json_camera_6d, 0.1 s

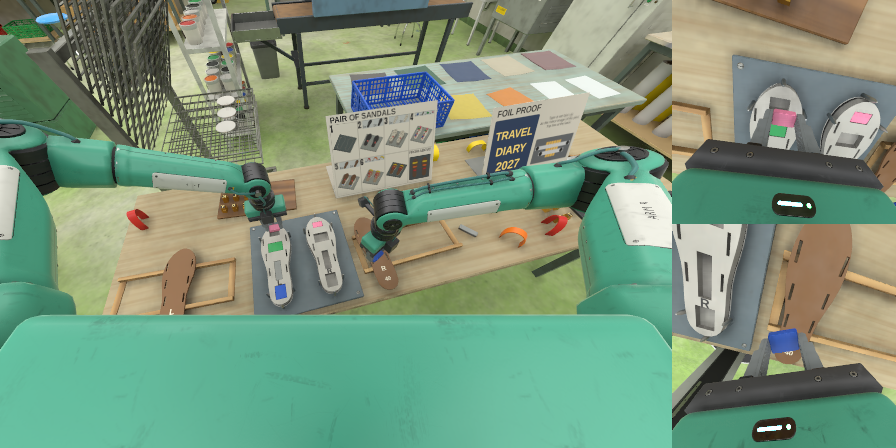R 119 84 667, 0 55 83, 75 -55 37, 41. L -205 6 738, 0 55 83, 97 -20 13, 33. Base. Head 0 57. Camera 1506, 0 -54 -84
{"right": {"position": [0.119, 0.084, 0.667], "rotation": [-0.662, -0.625, 0.413, 0.749, -0.551, 0.367], "gripper": 0.041}, "left": {"position": [-0.205, 0.006, 0.738], "rotation": [-0.242, -0.809, 0.537, 0.970, -0.201, 0.134], "gripper": 0.033}, "base": [0.000, 0.000, 0.000], "head": [0.000, 0.991]}

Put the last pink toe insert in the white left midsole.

{"right": {"position": [0.119, 0.084, 0.667], "rotation": [-0.662, -0.626, 0.413, 0.750, -0.551, 0.366], "gripper": 0.037}, "left": {"position": [-0.205, 0.015, 0.750], "rotation": [-0.242, -0.810, 0.534, 0.970, -0.203, 0.132], "gripper": 0.029}, "base": [0.000, 0.000, 0.000], "head": [-0.001, 0.991]}
